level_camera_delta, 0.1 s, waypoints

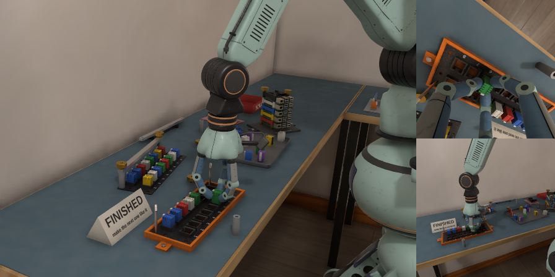R 40 425 845, 0 100 0, -41 0 -91, 16, tips 0 -14 146, 16 8 146, -15 8 146. Base. Camera 465, 2 34 94, 100 -5 0

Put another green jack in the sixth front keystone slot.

R500506500500500500485t500507496i488494494m512494494 B500500500
